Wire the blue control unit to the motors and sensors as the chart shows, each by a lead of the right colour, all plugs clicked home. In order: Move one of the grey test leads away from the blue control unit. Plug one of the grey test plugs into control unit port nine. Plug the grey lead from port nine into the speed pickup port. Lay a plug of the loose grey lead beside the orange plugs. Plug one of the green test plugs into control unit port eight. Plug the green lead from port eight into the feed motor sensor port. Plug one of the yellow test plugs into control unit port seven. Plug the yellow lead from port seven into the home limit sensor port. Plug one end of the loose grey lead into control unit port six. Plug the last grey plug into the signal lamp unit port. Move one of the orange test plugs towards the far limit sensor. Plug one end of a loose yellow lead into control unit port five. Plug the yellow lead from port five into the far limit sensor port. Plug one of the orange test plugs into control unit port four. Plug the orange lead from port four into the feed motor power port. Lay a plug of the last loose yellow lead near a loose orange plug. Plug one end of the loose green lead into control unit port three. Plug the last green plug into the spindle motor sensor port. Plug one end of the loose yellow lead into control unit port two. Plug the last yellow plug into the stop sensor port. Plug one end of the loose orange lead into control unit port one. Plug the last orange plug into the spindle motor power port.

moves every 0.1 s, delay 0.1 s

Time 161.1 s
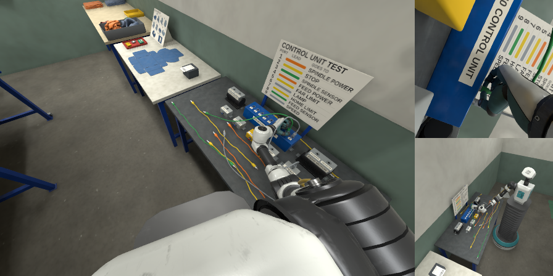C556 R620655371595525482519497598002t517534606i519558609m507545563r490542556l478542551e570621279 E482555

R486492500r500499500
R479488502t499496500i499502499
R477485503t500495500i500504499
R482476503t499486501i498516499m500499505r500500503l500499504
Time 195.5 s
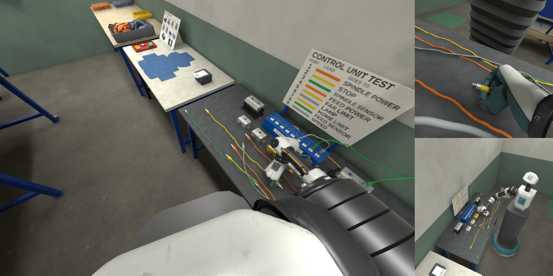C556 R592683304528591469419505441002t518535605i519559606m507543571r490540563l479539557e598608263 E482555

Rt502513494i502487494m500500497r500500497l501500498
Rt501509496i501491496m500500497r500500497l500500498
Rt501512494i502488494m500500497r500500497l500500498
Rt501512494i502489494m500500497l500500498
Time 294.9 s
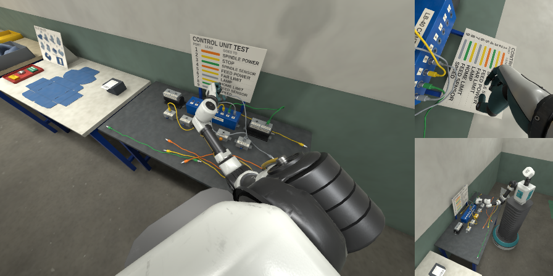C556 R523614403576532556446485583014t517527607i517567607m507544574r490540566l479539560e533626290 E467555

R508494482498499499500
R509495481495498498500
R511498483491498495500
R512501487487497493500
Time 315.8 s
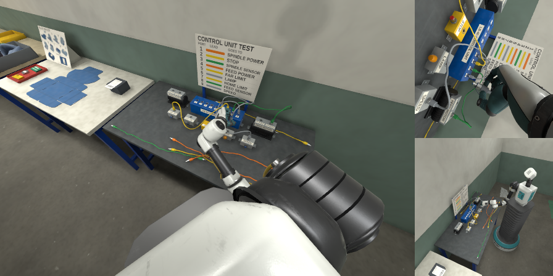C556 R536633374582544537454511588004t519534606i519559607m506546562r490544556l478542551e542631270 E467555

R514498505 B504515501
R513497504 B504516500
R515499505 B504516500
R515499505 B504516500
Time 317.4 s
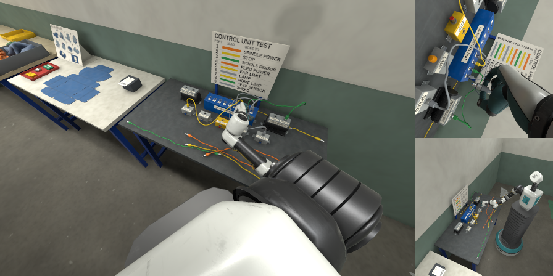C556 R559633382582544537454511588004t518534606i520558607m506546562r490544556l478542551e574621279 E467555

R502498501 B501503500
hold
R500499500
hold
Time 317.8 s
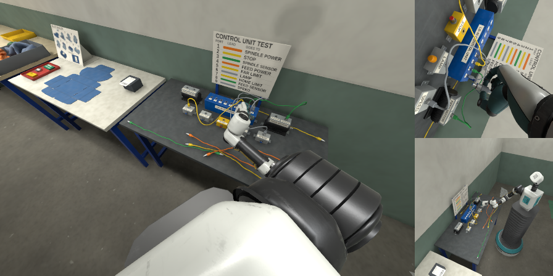C556 R561633383582544537454511588004t518534606i521558607m506546562r490544556l478542551e575619279 E467555

hold
hold
R492506500503503498500
R484515502507506497500
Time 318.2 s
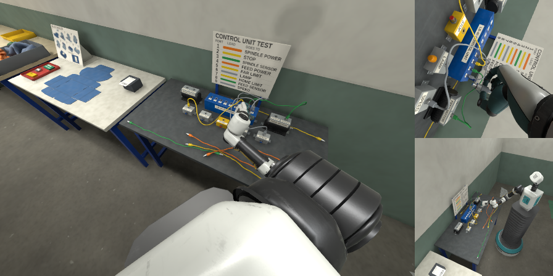C556 R560634383583543537455510589004t518534606i521558607m506546562r490544556l478542551e572621279 E467555

R476524503510508496500t502511495i500489494
R474528504511509495500t502510496i500490495
R480531507510508495500t502511495i501489494
R492529510508506496500t501510495i501491495
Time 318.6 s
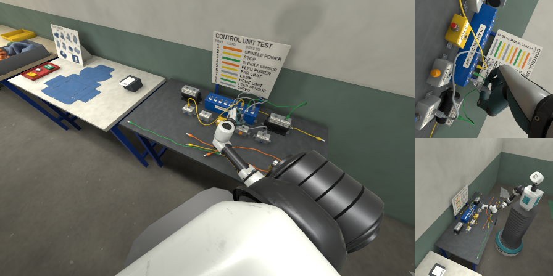C556 R551645385589533531467499594004t518533606i519558607m506546562r490544556l478542551e552629277 E467555

R509525513505503497500t501512494i501490494
R522522514t501511495i501491495
R526518514t501512494i502490494
R521514511i502490495
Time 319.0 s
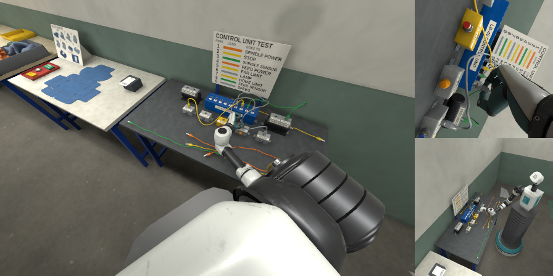C556 R557655390591529530470496595004t518533606i519558607m506546562r490544556l478542551e552628281 E467555

R515510509t501511494
R511506506t501510495i502491496
R505502502
R501500500i501491495
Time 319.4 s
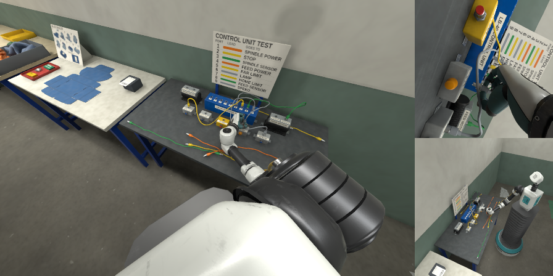C556 R563659393591529530470496595004t518533606i519558607m506546562r490544556l478542551e555626284 E467555

Rt501512494i501489495
hold
hold
R500501500499500500500
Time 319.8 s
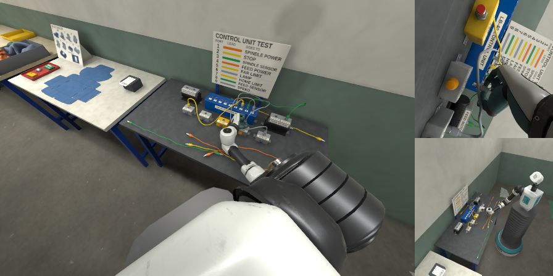C556 R563659393591529530470496595004t518533606i518558607m506546562r490544556l478542551e555626284 E467555

R501504500498501500500
R501506500
R501505499
R500504499
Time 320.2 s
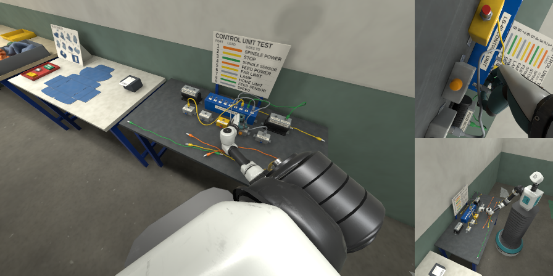C556 R564662393591530529471498596004t518533606i518558607m506546562r490544556l478542551e554626285 E467555

R500503499
R499503500
R499502500
R499501499
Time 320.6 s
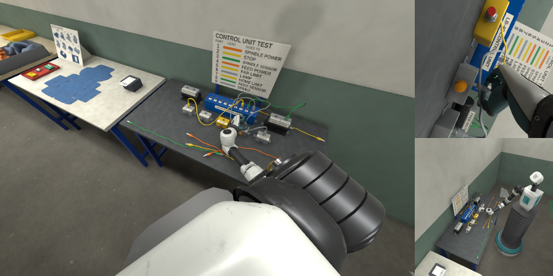C556 R564664394591530529470498596004t518534606i518558607m506546562r490544556l478542551e554626285 E467555

R499500499499500500500t501513493i502488494
Rt502516491i503486492m500499501
Rt502518490i503484491
Rt503520488i504482489
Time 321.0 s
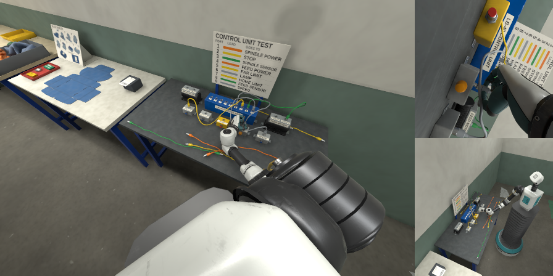C556 R564664394591530529470498596003t517534606i518558607m506545563r490544556l478542551e554626286 E467555

R499500498t504523485i505479486
R497501497501500500500t504524485i505478485
R496503497502500500500i505478485
R497506497503500500500t504524485
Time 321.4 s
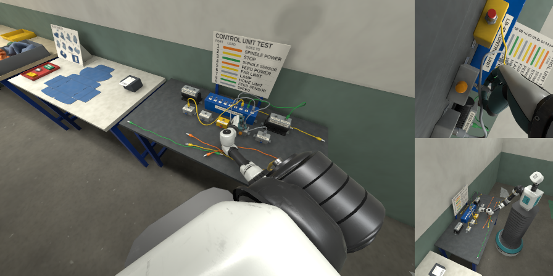C556 R563664393591530529470497595002t517535606i518558607m506545563r490544556l478542551e554626285 E467555

R498508498503500501500
R499510498502500501500
R499513497502500501500
R500516496501500501500
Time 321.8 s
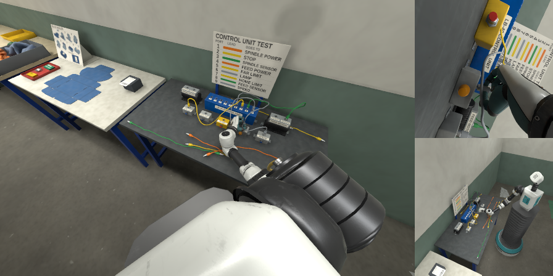C556 R563666394591529531471491595001t513536605i518559607m506545563r490544556l478542551e553626287 E467555

R500516496500499501500
R499514496
R500512496
R500509496
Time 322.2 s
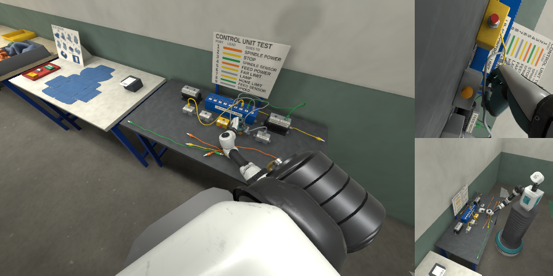C555 R563667395590529532470489595000t510537604i518559608m506545563r490544556l478542551e553626288 E467555

R500505497496501499500
R500502497495501498500
R500499497495500498500
R499498497496500498500
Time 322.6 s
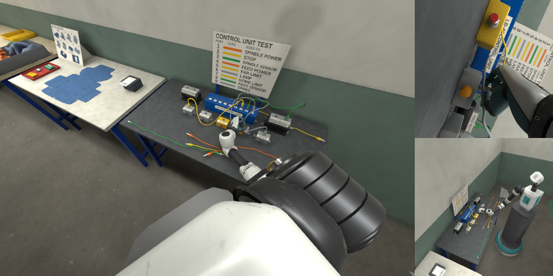C556 R563666394590530530470494595001t513536605i518559608m506545563r490544556l478542551e553626286 E467555

R499498498
R499499498499500499500
hold
hold
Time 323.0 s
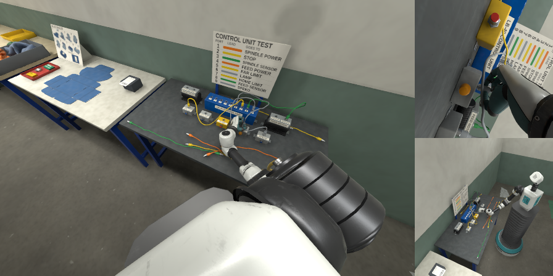C556 R563666393591530529470496595001t514536605i518559608m506545563r490544556l478542551e553626285 E467555

Ri505477484
Rt506519489i504481488m500500502r499499501l500499501
Rt505509496i502491495m500499506r500496504l501498503
Rt504499500i500500499m500498508r500497508l500499505
Rt503497501i499502500m500500506r500499505l501498507
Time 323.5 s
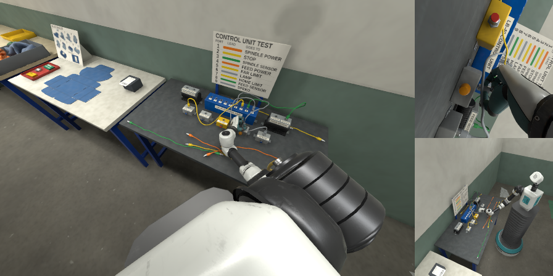C556 R563666393591529529470496595002t515535606i519560608m507543569r490540560l479540554e553626286 E467555

Rt504497501i499502500m500500506r500500503
Rm500500502r500500502
R499495499i500500499m500500502r500500502l500500502
R499492499499500499500m500500501r500500502l500500501
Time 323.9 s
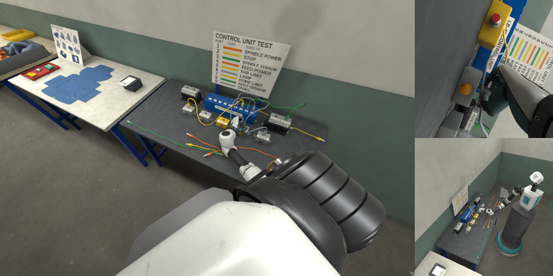C556 R563666393591530529470497595006t518532607i518562608m507543573r490540564l479539559e553626285 E467555

R500490499498500499500r500500502
R500489499t499501500i500499500
R500489499499500499500
R499490499499500499500
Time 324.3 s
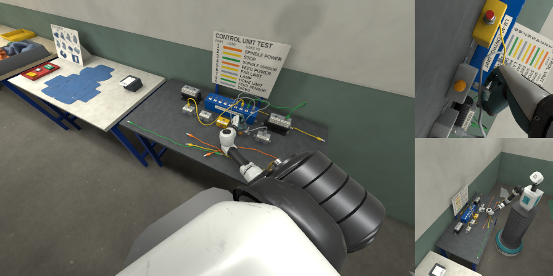C556 R563663393591529529470499595006t518532607i518562608m507543574r490540566l479539560e554626285 E467555

R499493499
hold
hold
Rt500503500i500497500
Rt500504500i501495500
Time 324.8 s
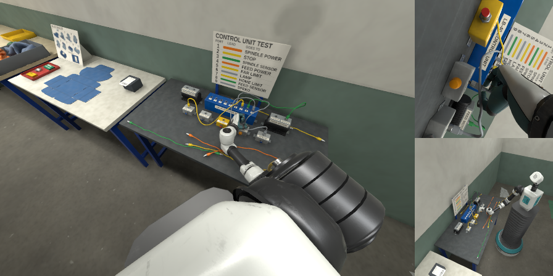C556 R563661393591529529470500595004t517533607i518561608m507543574r490540566l479539560e554626284 E467555

Ri501495500
Rt500502500i501495500
Rt501505496i501493496m500500499r500500499l500500499
Rt502515490i503485490m500500497r500500497l500500498
Rt503522485i504480485l501500497
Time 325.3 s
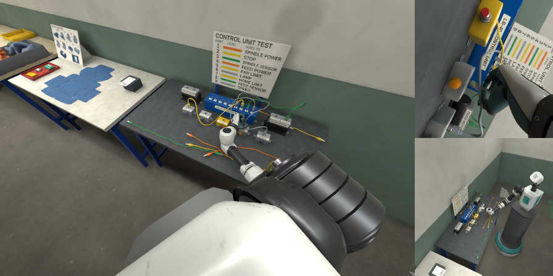C556 R563661393591529528470500595000t518536607i519556607m507543573r490540565l479539559e554626284 E467555

Rt502519488i503484490m500500497r500500497
Rt503520486i504483489m500500497r500500497l501501497
R499502499t503522484i504481487m500500497r500500497
R499505498t503523483i504480486m500500497r500500497l500500498
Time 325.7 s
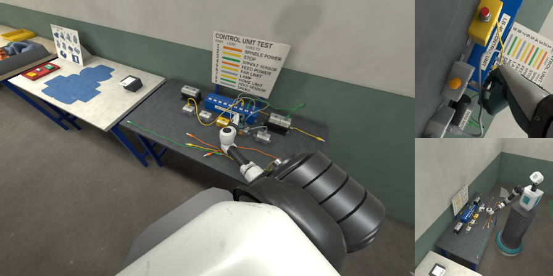C556 R563660393591529529470500595000t518537606i519554606m507543569r490540561l479540556e554626285 E467555

R499508498m500500497r500500497l500500498
R499511498t504523483m500500497l500500498
R499514498500500501500i505479485m500500497r500501498l500501498
R500516498500500501500
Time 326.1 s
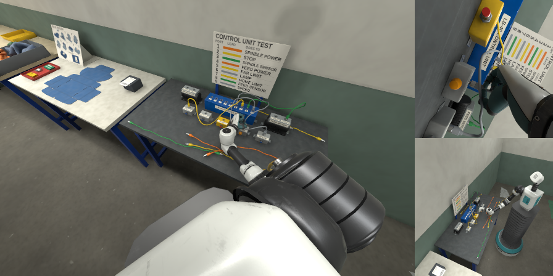C556 R563662394591529529470499595000t517538606i519554606m507543565r490540558l479540553e554626286 E467555

R500516498500500501500
R500519498500500501500m500501499r499501499l500501499
R500520498
hold
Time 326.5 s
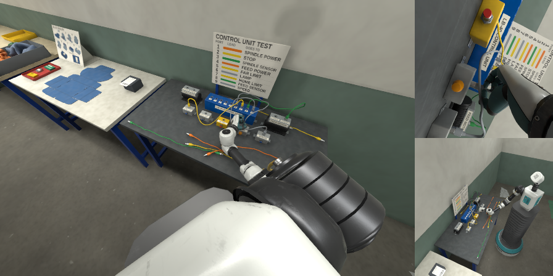C555 R563662395591528530470495595000t517538606i519554606m507544563r490541557l478541552e554626288 E467555

R500517498m500501499r500501499
R500512498496500500500
R500508498495500499500
R500505498
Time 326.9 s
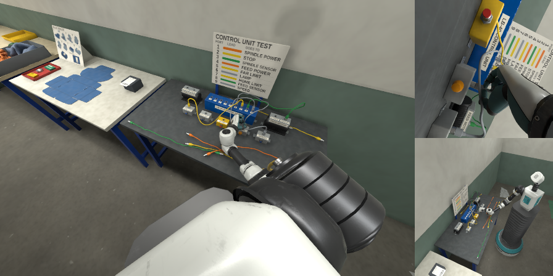C555 R563662395591529530470496595000t517538606i519554606m507545562r490542556l478541551e554626288 E467555

R500502497
R500501498498501499500
hold
R499501498
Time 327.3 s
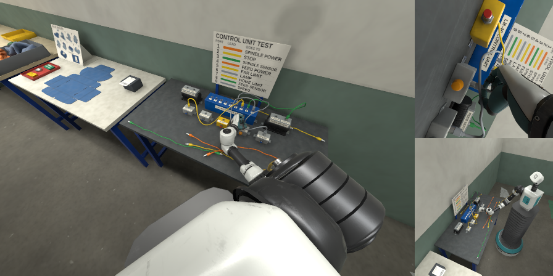C556 R563662393591529528470500596000t517538606i519554606m507545562r490542556l478541551e554626285 E467555

hold
hold
R499498499500500500500
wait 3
Rt504523484i505480486r500501500
